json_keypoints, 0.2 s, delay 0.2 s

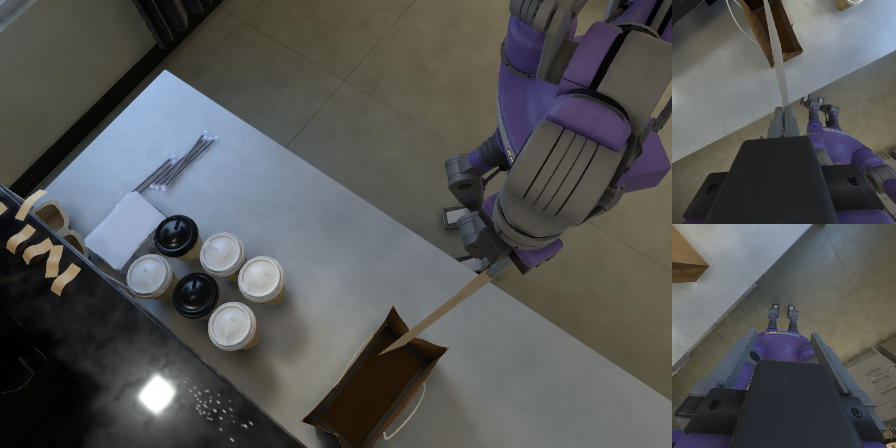R 286 15 1338, 0 0 -100, 0 -100 0, 80. L 265 451 1269, 5 2 -100, 37 -93 0, 2. Camera 426 629 1917, 4 -38 -92, -99 13 -9
{"right": {"points": [286.3, 14.5, 1457.9, 286.3, 64.6, 1338.0, 286.3, -35.4, 1337.9]}, "left": {"points": [258.9, 448.2, 1389.1, 269.4, 440.7, 1269.3, 261.3, 460.7, 1269.3]}}

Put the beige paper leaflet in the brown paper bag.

{"right": {"points": [286.1, 14.2, 1458.0, 286.1, 64.2, 1338.0, 286.1, -35.8, 1338.0]}, "left": {"points": [302.4, 493.7, 1356.9, 335.5, 495.5, 1241.1, 327.8, 513.9, 1240.9]}}
